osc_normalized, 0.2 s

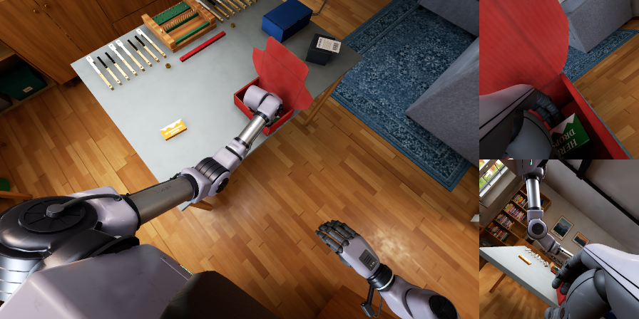R 302 -215 922, 16 62 -77, 19 74 64, 26, tips 15 26 125, 22 67 125, 5 67 125, -13 68 121, -33 69 109. L 669 155 797, 0 0 -100, -96 28 0, 54, tips 15 -12 125, 24 -81 125, 5 -82 126, -11 -40 65, -27 -37 59. Base. Camera 204 28 1523, 26 17 -95, 55 -84 0

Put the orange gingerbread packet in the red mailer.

[0.000, 0.000, 0.000, 0.000, 0.000, 0.000, 0.45, 0.000, 0.000, 0.000, 0.000, 0.000, 0.000, 0.000, 0.000, 0.000, 0.000, 0.000, 0.000, 0.000, 0.000, 0.000, 0.001, 0.002, 0.124, 0.000, 0.000, 0.000, -0.14, 0.000, 0.000, 0.000, 0.000, 0.000, 0.000, 0.000, 0.000, 0.000, 0.000, 0.000, 0.000, 0.000, 0.000, 0.000, 0.000, 0.000, 0.000]
